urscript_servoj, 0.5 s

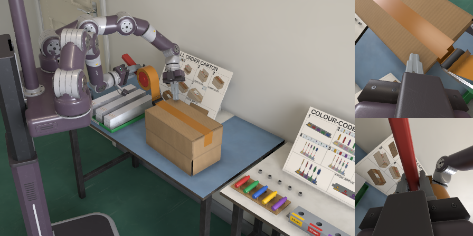R joints -64 47 56 59 47 -77 -80, 438 226 1042, 95 32 0, 13 -38 92, 26. L joints -1 71 8 55 -136 -65 23, 558 38 964, -15 -63 -76, -77 56 -31, 0. Torso joints 826. Base. Camera -119 -1647 2014, 32 78 -54, 93 -37 0
servoj([-1.1192, 0.8186, 0.9740, 1.0329, 0.8173, -1.3526, -1.3919]) # right
rq_move(184) # right
servoj([-0.0214, 1.2376, 0.1409, 0.9596, -2.3673, -1.1265, 0.3949]) # left
rq_move(255) # left
set_torso([0.826])
set_base([0.000, 0.000, 0.0000])

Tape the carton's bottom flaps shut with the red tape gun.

servoj([-1.1112, 0.8871, 0.9605, 1.0016, 0.8073, -1.3595, -1.4307]) # right
rq_move(255) # right
servoj([-0.0244, 1.2495, 0.1436, 0.9556, -2.3698, -1.1179, 0.3980]) # left
rq_move(254) # left
